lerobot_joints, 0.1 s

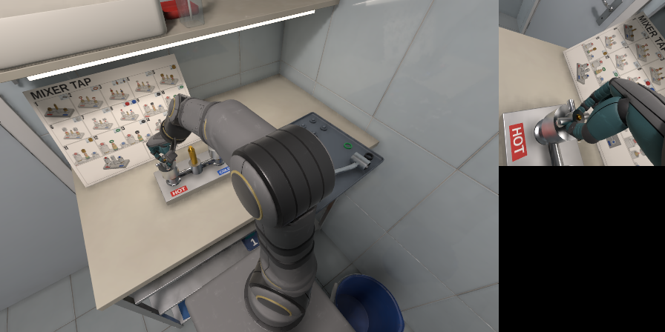R joints -31 3 -32 113 37 38 -59, 483 73 117, 1 1 -100, 83 56 1, 8, tips 14 26 104, 13 54 105, 5 37 52. Torso joints 464. Base. Head -34 50. Camera 3 115 592, 53 -36 -76, -56 -83 0
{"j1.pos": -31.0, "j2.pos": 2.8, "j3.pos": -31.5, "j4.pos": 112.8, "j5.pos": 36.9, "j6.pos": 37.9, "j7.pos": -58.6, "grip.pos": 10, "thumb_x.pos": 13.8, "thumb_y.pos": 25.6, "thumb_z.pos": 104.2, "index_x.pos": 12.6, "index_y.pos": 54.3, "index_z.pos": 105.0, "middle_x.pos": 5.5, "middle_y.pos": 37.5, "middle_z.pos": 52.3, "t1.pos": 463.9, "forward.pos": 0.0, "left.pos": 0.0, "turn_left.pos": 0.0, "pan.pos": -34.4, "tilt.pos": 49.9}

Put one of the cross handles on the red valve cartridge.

{"j1.pos": -30.9, "j2.pos": 3.1, "j3.pos": -31.5, "j4.pos": 113.1, "j5.pos": 37.5, "j6.pos": 37.6, "j7.pos": -59.3, "grip.pos": 0, "thumb_x.pos": 15.6, "thumb_y.pos": 39.8, "thumb_z.pos": 99.9, "index_x.pos": 15.0, "index_y.pos": 40.3, "index_z.pos": 99.8, "middle_x.pos": 5.5, "middle_y.pos": 37.5, "middle_z.pos": 52.2, "t1.pos": 463.9, "forward.pos": 0.0, "left.pos": 0.1, "turn_left.pos": 0.0, "pan.pos": -34.5, "tilt.pos": 50.0}
